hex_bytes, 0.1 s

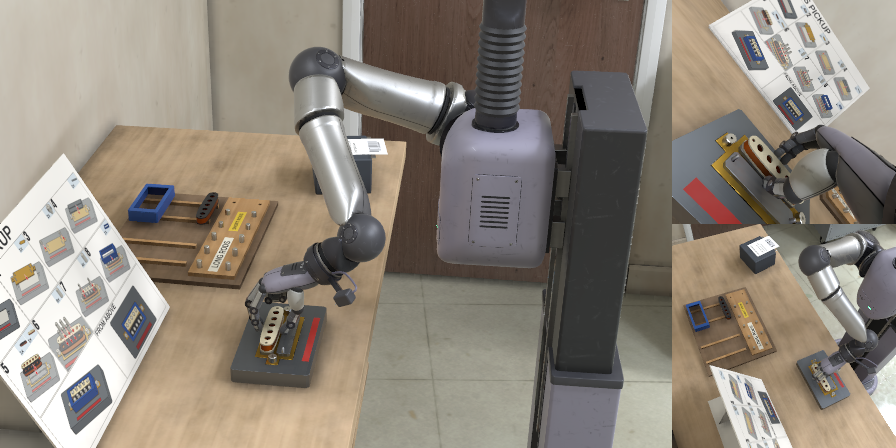R -90 913 1424, -20 98 4, -97 -20 12, 25, tips 12 21 105, 20 58 105, 5 59 105, -8 36 47. Base. Camera 1809, 0 46 89, 100 -1 0

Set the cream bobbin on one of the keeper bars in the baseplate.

7DF83577C8008008009F8800800800800800800800800800800800800800800800
